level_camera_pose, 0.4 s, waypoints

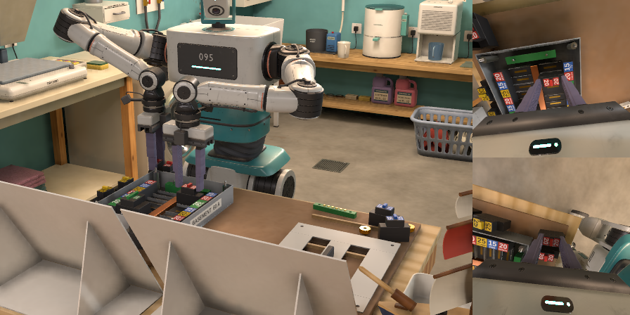R -242 685 1848, 0 100 0, 33 0 94, 41. L -128 662 1625, 0 100 0, 89 0 -46, 53. Base. Camera 749, 0 34 94, 100 1 0
R440671712500600500533500594041 L468665656500600500589500454053 B500500500

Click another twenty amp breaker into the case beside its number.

R440660712500600500533500595031 L478658653500600500598500480053
